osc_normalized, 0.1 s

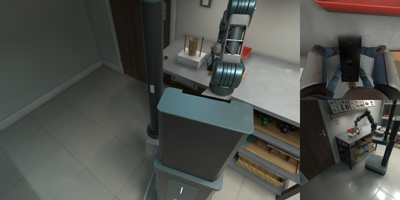R 598 -31 881, 0 0 -100, -87 -49 0, 81, tips 0 -50 157, 50 0 157, 0 50 157, -50 0 157. Base. Camera -452 12 1564, 63 28 -73, 36 -93 -5

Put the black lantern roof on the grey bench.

[0.000, -0.003, -0.005, 0.000, 0.000, 0.000, 0.17, 0.000, 0.000, 0.000, 0.000, 0.000, 0.000, 0.000, 0.000, 0.000, 0.000, 0.000, 0.000, 0.000, 0.000, 0.000]
